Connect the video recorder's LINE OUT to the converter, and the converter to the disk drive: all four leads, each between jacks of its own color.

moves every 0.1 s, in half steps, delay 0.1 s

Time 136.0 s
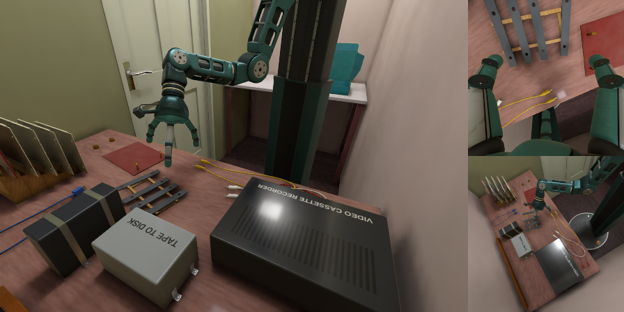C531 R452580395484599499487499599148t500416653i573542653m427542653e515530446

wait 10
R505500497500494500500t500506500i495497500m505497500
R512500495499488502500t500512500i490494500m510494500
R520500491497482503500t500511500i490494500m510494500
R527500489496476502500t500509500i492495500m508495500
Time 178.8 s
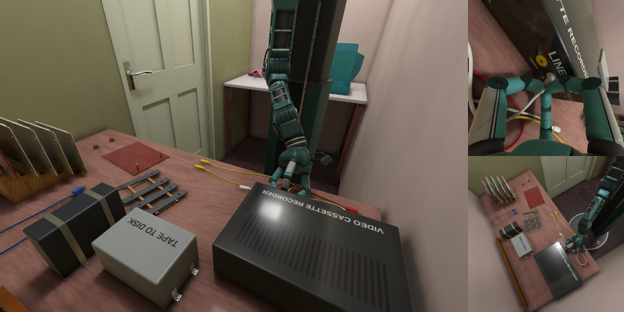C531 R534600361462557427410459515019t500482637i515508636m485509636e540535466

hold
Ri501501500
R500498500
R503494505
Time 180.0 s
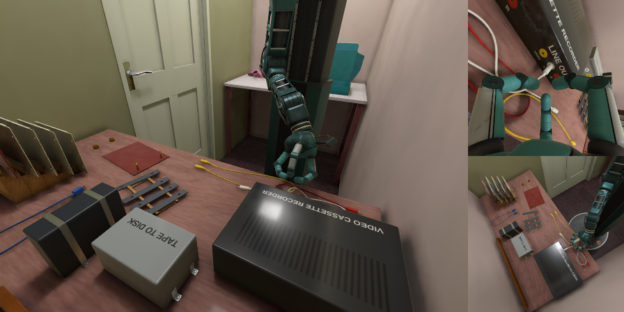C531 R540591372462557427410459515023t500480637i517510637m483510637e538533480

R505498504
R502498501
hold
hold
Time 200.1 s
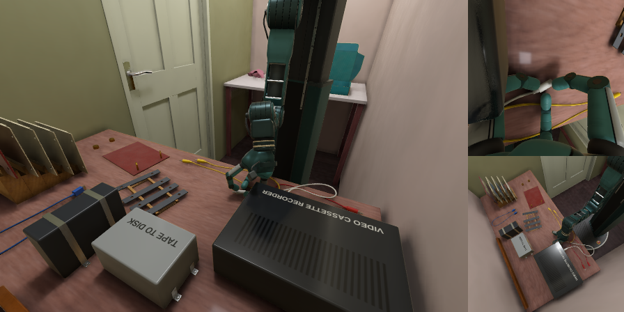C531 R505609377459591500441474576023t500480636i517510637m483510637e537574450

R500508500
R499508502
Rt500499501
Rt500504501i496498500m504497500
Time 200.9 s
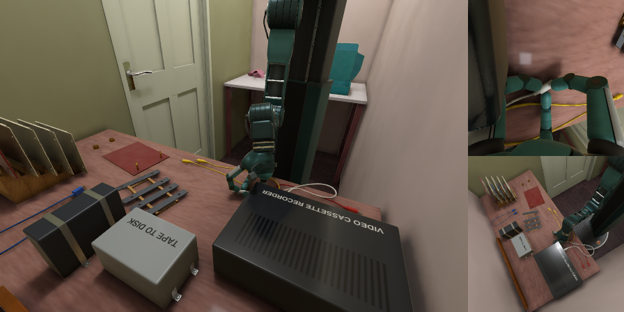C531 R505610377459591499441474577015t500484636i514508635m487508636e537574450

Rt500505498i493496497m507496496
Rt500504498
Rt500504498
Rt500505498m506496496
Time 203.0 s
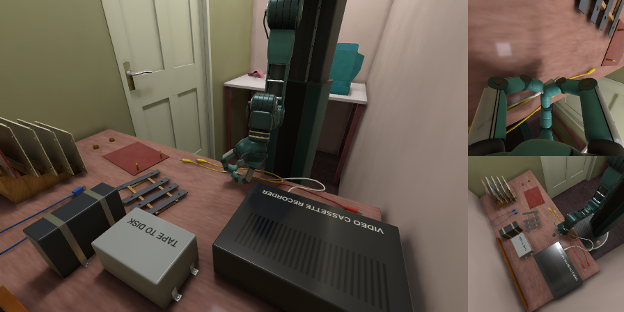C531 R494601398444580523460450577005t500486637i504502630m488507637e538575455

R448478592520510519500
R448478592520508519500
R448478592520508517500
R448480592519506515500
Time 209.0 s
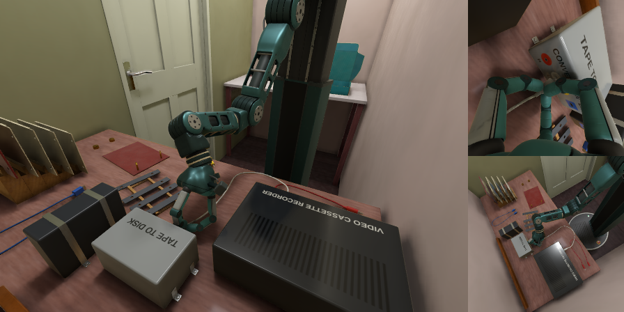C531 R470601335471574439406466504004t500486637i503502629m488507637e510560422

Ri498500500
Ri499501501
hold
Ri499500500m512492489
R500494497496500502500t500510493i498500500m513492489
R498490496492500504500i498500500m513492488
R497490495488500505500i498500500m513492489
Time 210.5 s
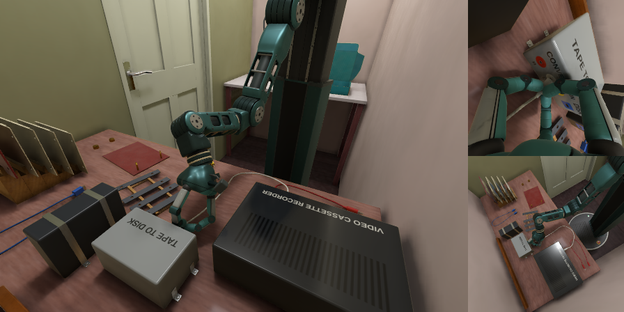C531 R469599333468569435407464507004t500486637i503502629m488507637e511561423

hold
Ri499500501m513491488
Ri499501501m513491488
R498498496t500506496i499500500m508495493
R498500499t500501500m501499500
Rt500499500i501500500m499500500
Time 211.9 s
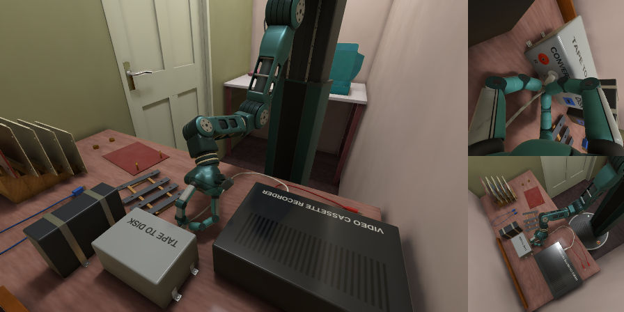C531 R471600336463557427410459514006t500488636i509505636m489506637e517567432

Rt500502499i499499500m503498498
Rt500504497i494497496m506496495
Rm507496495
Rt500503498i495497497m505497496
R500502497m506497496
R498502496t500502499i496498498m504498497
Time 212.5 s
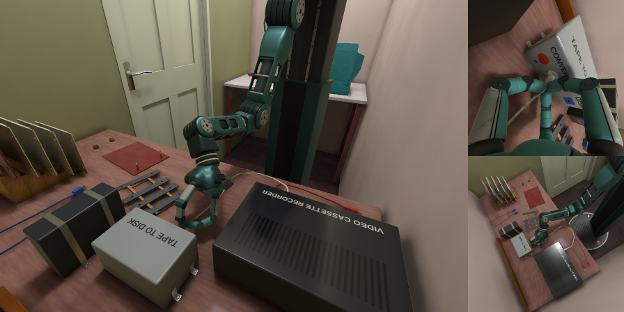C531 R471600336463557427410460514005t500489636i508505636m490506636e517567432

R496500492
R493498489t500503498m505497497
R493498486i496498498
R491498485
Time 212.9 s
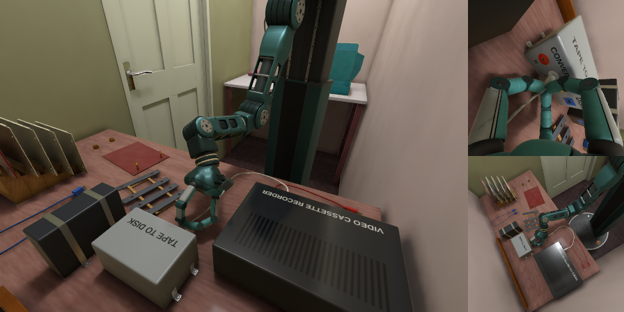C531 R471600335463558427409460514005t500488636i508504635m490506636e516566431

R490496481
R489496478
R486496476
R488496477
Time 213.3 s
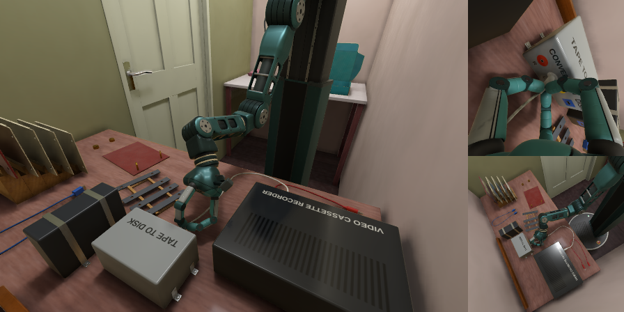C531 R470600334463558427409460514005t500488636i507504634m489506636e516565430

R486496476
R486498476
R486498476
hold
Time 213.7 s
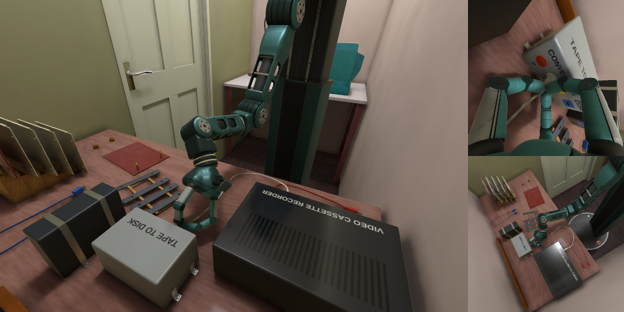C531 R470600334464558428409460514005t500488635i507504634m489506635e515565429

hold
R493500489
R500500500t500503499m504497498
R502502501t500501499i499500499m502499499
Rt500499499i500500499m500500499
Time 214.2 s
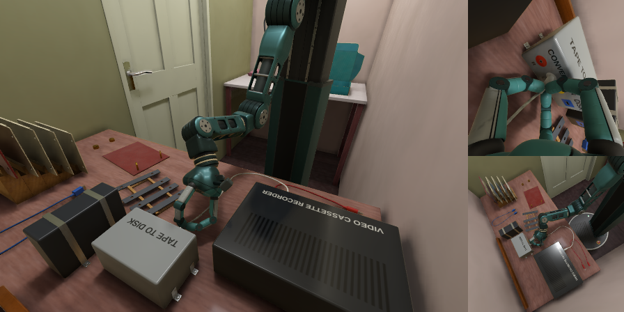C531 R470600334463557427410459514005t500488636i507504634m489506636e516566431

Rt500498500i501501500m499501500
Rt500497500i502501500m498501500
R500500500t500497500i503502500m497502500
Rt500495500i507504500m495503500
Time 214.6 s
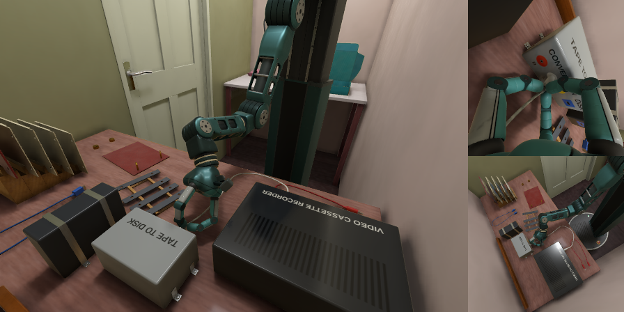C531 R470600334463557427410460514010t500485635i509505634m487507636e516566430

Ri507504501
Rt500497501i506504502
hold
hold
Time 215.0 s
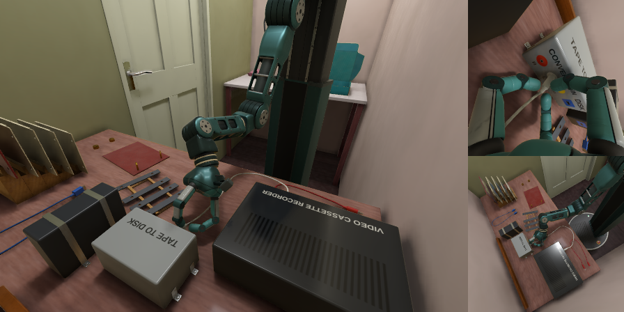C531 R470600334463557427410460514021t500481636i516509636m483510636e516566431

R503496505m499500501
R505490512
R511482525
R516476534
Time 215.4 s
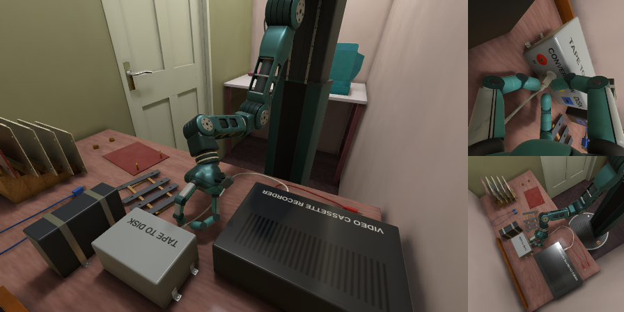C531 R471598337463557427410460514022t500481636i516509636m483510637e518567433

R521470538
R522470539
R516476531
R508484519
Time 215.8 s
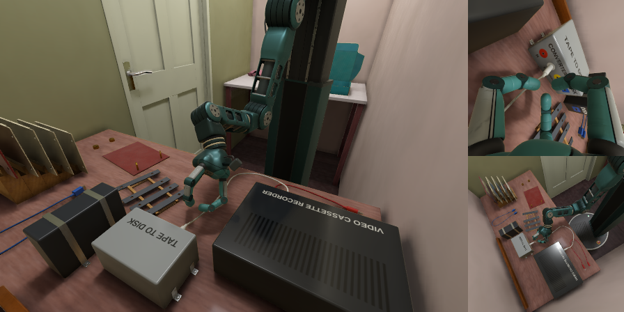C531 R476592345463557427410459514022t500481636i516509636m483510637e522570438

R505492509
R502496504
hold
hold
hold
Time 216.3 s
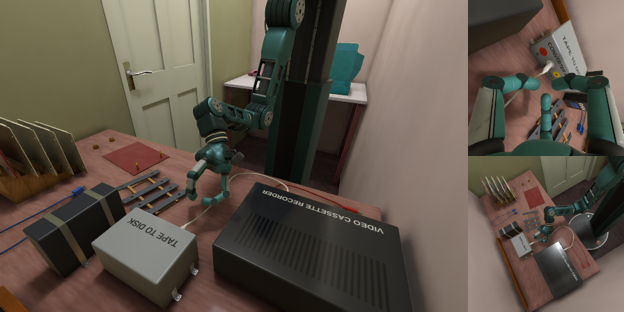C531 R476590347463557427410460514022t500481636i516509636m483510637e522570439

R499498507500502497500t500495500i505503500m496502499
R500498516499506492500
R501496524500512484500m497502500
R500494531499516479500
R499494538499518476500
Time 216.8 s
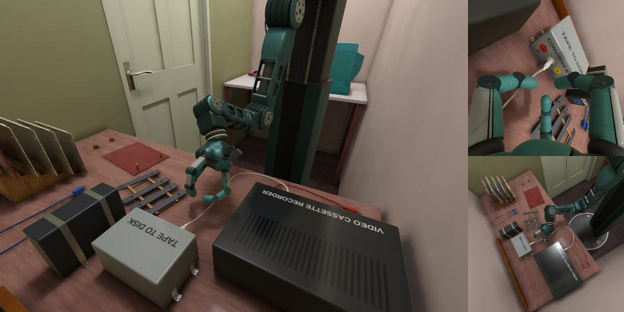C531 R476590352463561430407469522032t500476636i521512636m479512636e523571442

R499494546499520473500
R499494551499522470500
R500494554499522470500
R501496555499522470500
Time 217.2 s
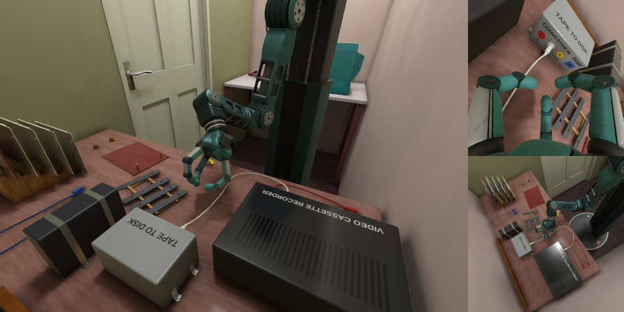C531 R476589363467568435408490537032t500476636i521512636m479512636e525573447

R498498556499522470500
R497500560500524472500
R498502563500524472500
R499504564499522470500
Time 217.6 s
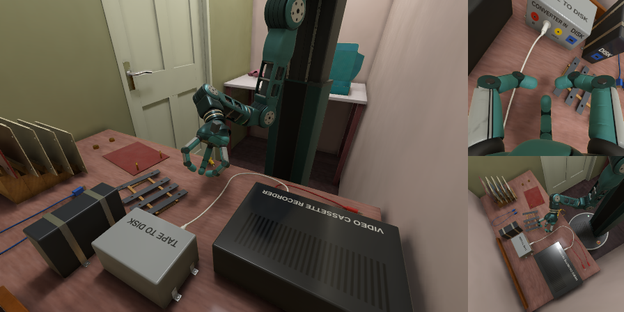C531 R476588375471574439414508551032t500476636i521512636m479512636e528574453

R499506564499522470500
R499508564500522472500
R499510564500522472500
R498512563501522470500
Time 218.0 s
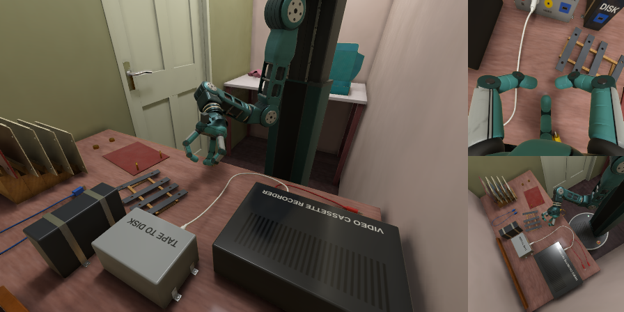C531 R476590389478579443428527564032t500476636i521512636m479512636e532575457

R498514563501522470500
R497516560501522470500
R499518558501522470500
R500518557501522470500
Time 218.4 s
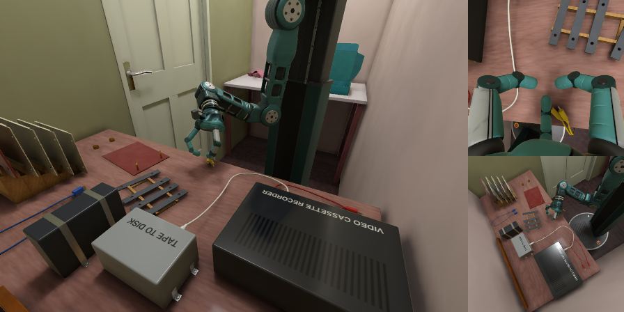C531 R476593403488583446448541575032t500476636i521512636m479512636e534575460

R500520554501522470500
R498520553501522470500
R498520550500520472500
R498518543500516474500
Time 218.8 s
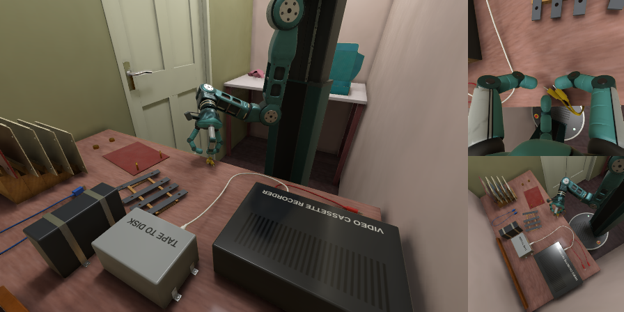C531 R476598416500585447474551582032t500476636i521512636m479512636e535575461

R499516536502514478500
R500512526501510486500
R499508517502506491500
R500504510502502494500
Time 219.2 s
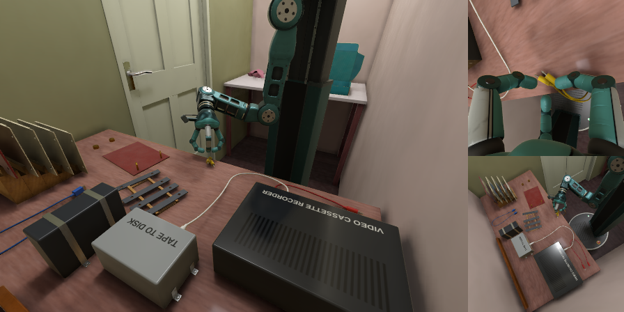C531 R476601422506584447486553583032t500476636i521512636m479512636e534575461

hold
hold
R500500500500500500500
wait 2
R498514496503498500500t500502500i499499500m501499500
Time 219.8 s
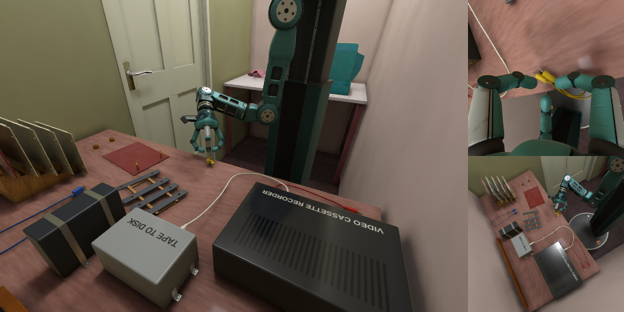C531 R476601423507585447488553584032t500476636i521512636m479512636e534575461

R498528493504496501500t500504499i496498498m504498498
R498532493504496501500t500501500i499500500m501499500
R499530494i500500501
R500526497502500501500
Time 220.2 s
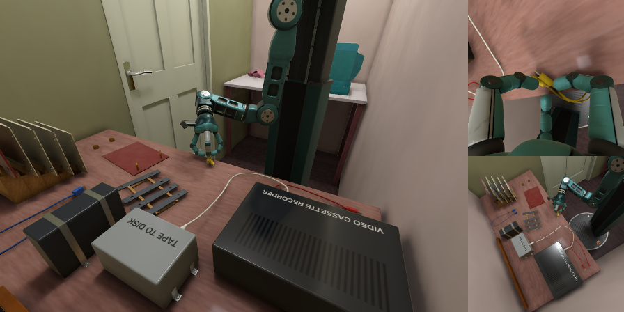C531 R475607422509586450486551585028t500478636i520511636m481511636e534575461

R501520498
R502510501
R502508501501500498500i500500501m499501501
Rt500505500i497498501m503498501
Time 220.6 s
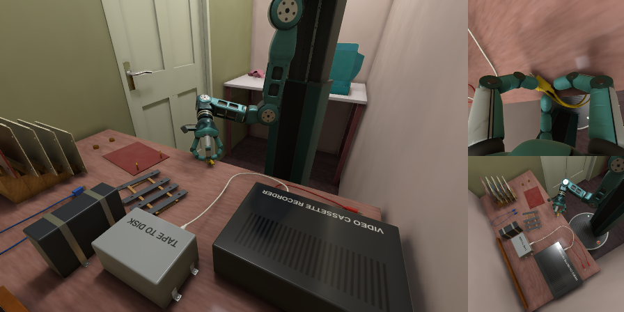C531 R475609422508586450485550585028t500477636i519511636m482511635e534575461

hold
Rt500505500i497498501m503498501
Rt500504500i496498500m504498500
Rt500504500m504498500
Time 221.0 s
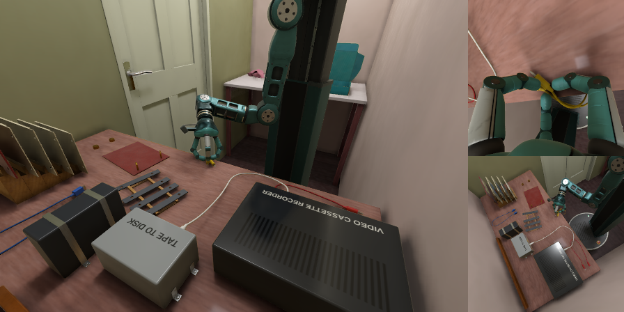C531 R475609422507587451485550585018t500483636i516509636m485509636e534575461

Rt500504500i496498500m504498500
Rt500504500i496498500m504498500
Rm504498500
Rt500504500i501500500
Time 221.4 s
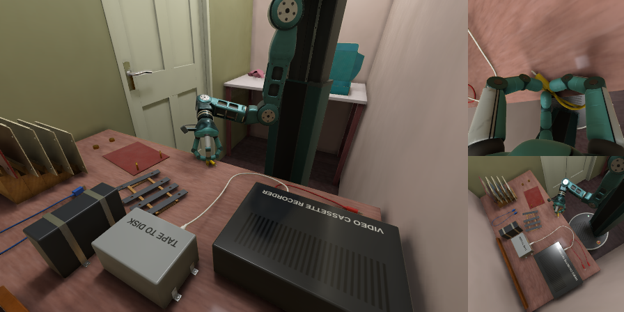C531 R475609422508586450485550585013t500485636i513508636m488507637e534575461

hold
Rt500501499i497498498m503498497
Rt500501499i494497497m505497496
hold
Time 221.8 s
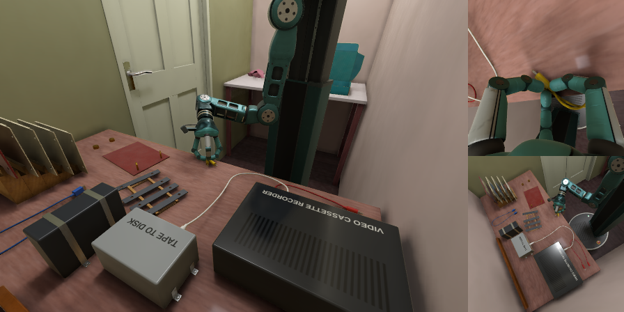C531 R476609422508586450485550585011t500487635i513508636m489506637e534575461

Rt500501500m505497496
Rt500502500i494497497m506497496
Ri493496496m507496495
hold
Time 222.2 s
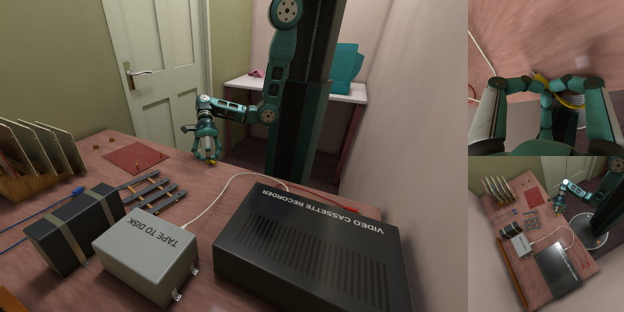C531 R475609422508586450485550585009t500489634i513507636m489506637e534575461

hold
hold
hold
R501506496
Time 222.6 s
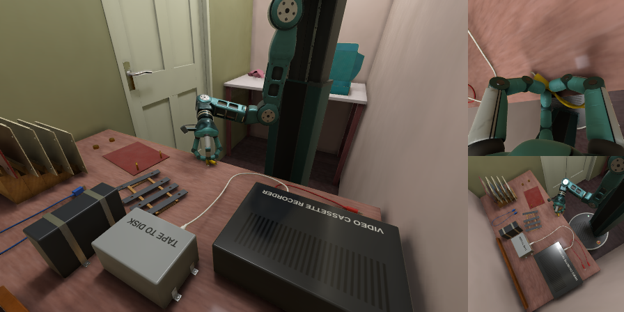C531 R475609422508586450485550585008t500489633i513507636m489506637e534575461

R500504484
R497502469500502497500
R496502455501504498500
R494502448500506500500t500501500i492495495m508496494
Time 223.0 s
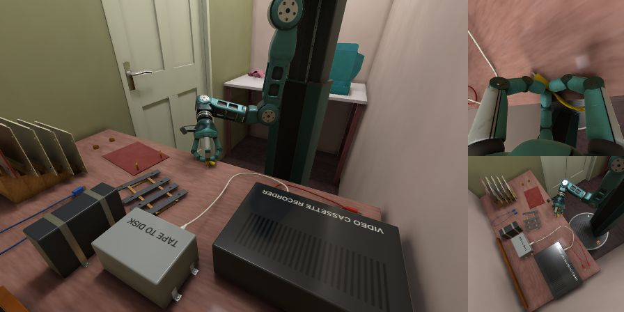C531 R475609417508587451487550586008t500490633i513507636m489506637e534575461

R493502445498508499500
R492502447498508499500
R492502447500508500500
R492502450500506500500
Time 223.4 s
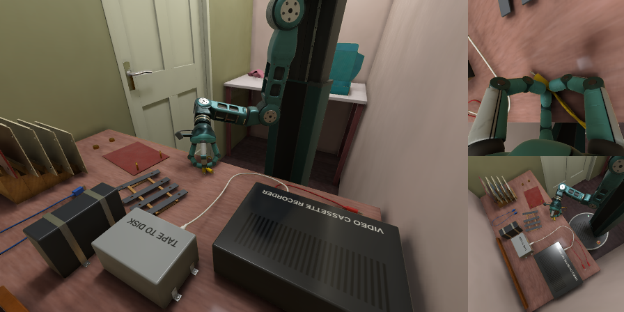C531 R473609406505587450491550586008t500490633i513507637m489506637e534575460

R494502457498506499500
R495502468m508496495
R498502483t500497501i496498496m504498496
Rt500491503i502501498m496502498
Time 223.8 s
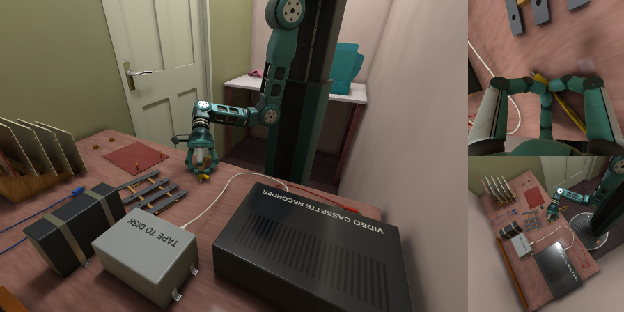C531 R472609398503587450494550586008t500490633i512507636m489506637e533575459

R500502497t500487504i507504500m491505499
Rt500488504i508505501m490506501
Rt500494501i508505502m491505502
Ri507504502m493504502
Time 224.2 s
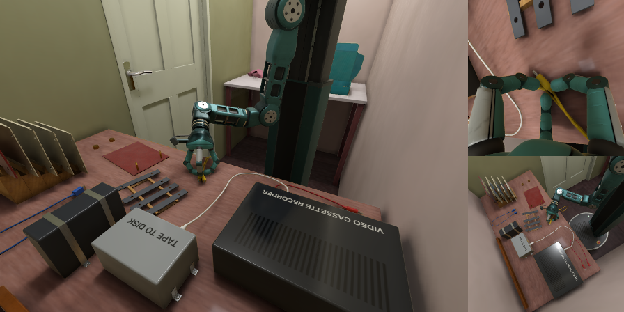C531 R472609398503586450494550586028t500476637i518511636m482511636e532575459

hold
Ri504503502m495503502
hold
R500502500t500497500i506504502m494504502
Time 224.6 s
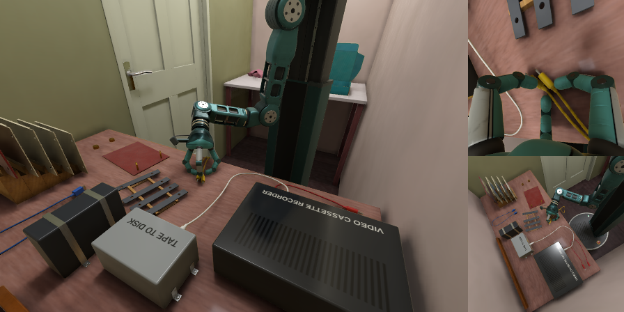C531 R472609398503586450494550586031t500476637i521512636m479512636e532575459

R500490500t500492500i512507501m488507501
R500478500502502501500t500489505i517510507m483510507
R503470497511502506500t500492504i510506505m490506505
R505474494521500512500i501501503m499501503
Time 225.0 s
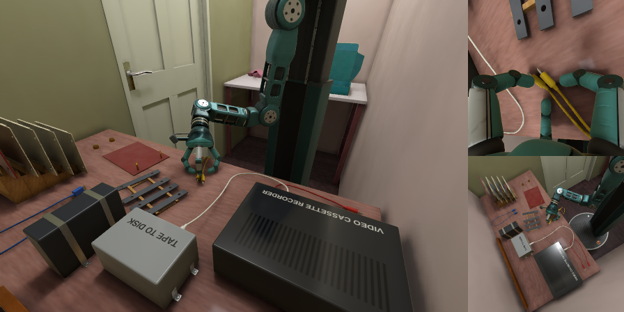C531 R472606398502587451495549587058t500467639i534520640m466520640e533575458

R505480491526500516500i496498500m504498500
R505488491527500517500
R505492491529500516500
R505492491529500516500t500499501
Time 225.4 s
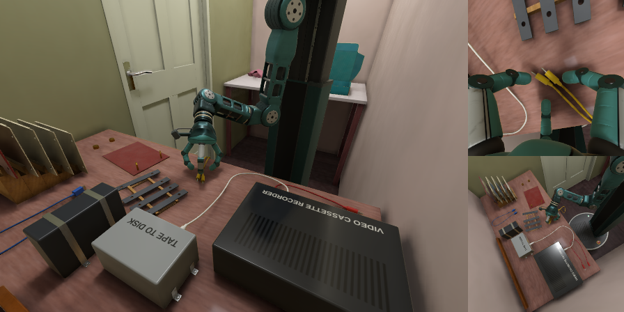C531 R473603396491595470490529595056t500465641i532519642m468519642e532575457

R505490491530500517500
R505490491530500517500
R505492491527500517500
R505494491527500517500
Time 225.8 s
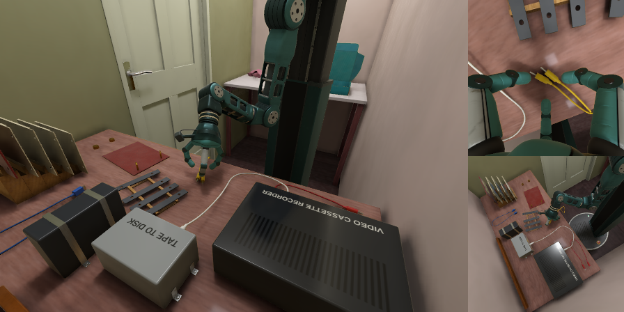C531 R473601395477597494487503599057t500464642i532518642m468519642e531574453

R505494494529500516500
R504494493524500515500
R504496495518500510500
R503496497511500506500
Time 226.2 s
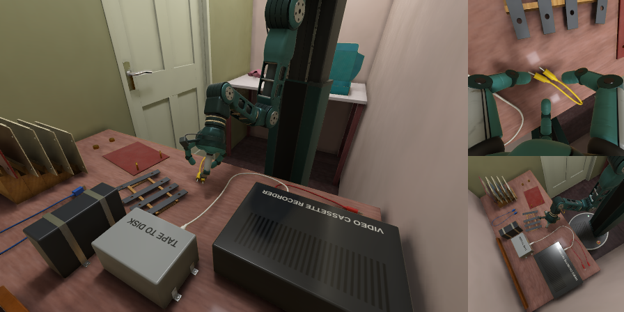C531 R474599394468594510488486598057t500464642i532518642m468518642e530574449

R501498498505500504500
R500500500503500503500
hold
hold
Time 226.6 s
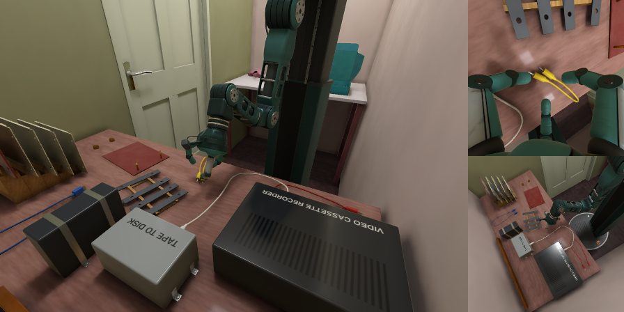C531 R474599394465593514489481598057t500464642i532518642m468518642e529573448

hold
R490510502503504490500
R481522505505510481500
R475528505505512478500
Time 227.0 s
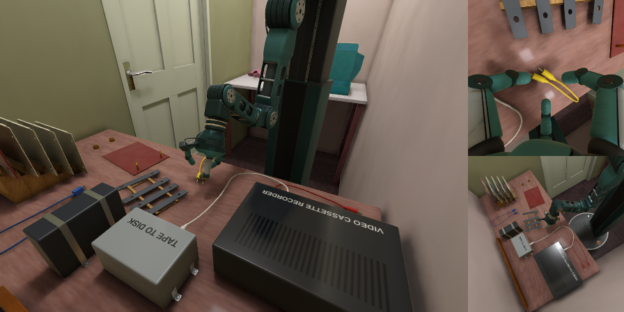C531 R472602395474595518492479597057t500464642i532518642m468518642e526573446

R478530508505510481500
R496526507505506488500
R518518507501502496500
R528510507
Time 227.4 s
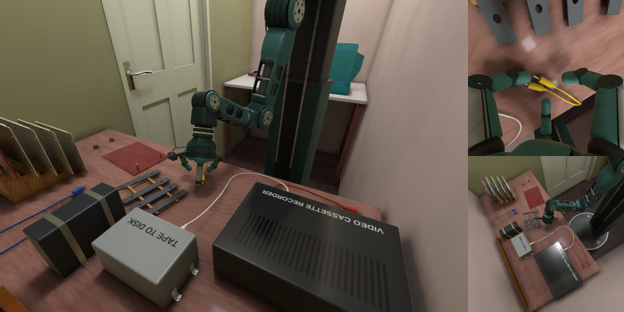C531 R472607396483596521494478597057t500464642i532518642m468518642e524572445

R522502511
R508500519
R496500527
R503500531
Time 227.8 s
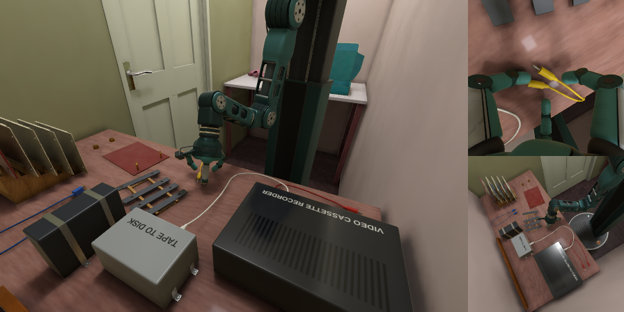C531 R474607400482596521493478597057t500464642i532518642m468518642e527573448

R519500531
R525500526
R522498518
R511490509
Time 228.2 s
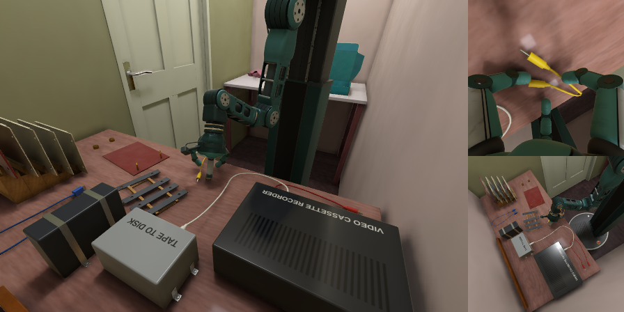C531 R479607406482596521493478597057t500464642i532518642m468518642e531574452

R500480503
R494470501
R493466499
R494472501
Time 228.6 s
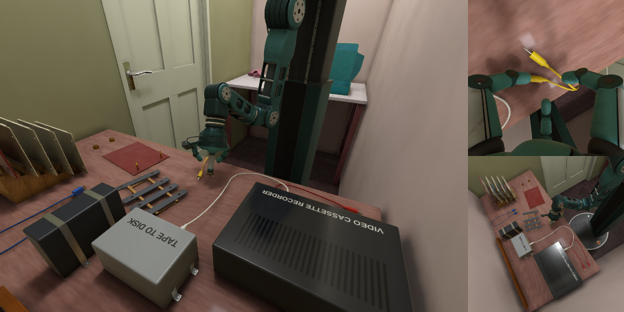C531 R478601406482596520493478597057t500464642i532518642m468518642e529574451

R497482500
R498490499
R500496500
hold
